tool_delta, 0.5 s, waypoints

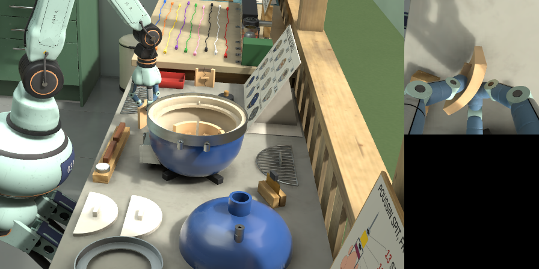R -138 821 1775, 0 100 1, 98 1 -19, 4, tips 0 -14 146, 2 8 141, -4 8 143. Base. Camera 901, 3 46 89, 100 -6 0

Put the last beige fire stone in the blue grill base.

R462522413502499562527t500532478i475479474m527479472
